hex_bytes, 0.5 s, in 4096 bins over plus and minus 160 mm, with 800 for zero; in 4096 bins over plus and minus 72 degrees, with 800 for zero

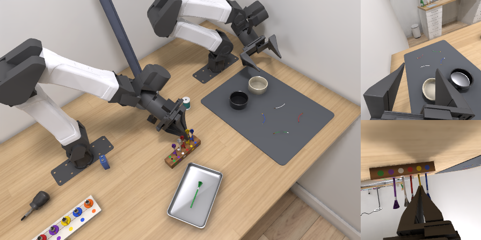R -38 702 463, 75 48 -45, 51 1 86, 3. L 237 631 693, 46 37 -80, -86 40 -31, 75. Camera 761, -6 80 60, 100 8 0

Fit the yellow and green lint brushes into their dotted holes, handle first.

874800840800800800FFF800800800800800800000
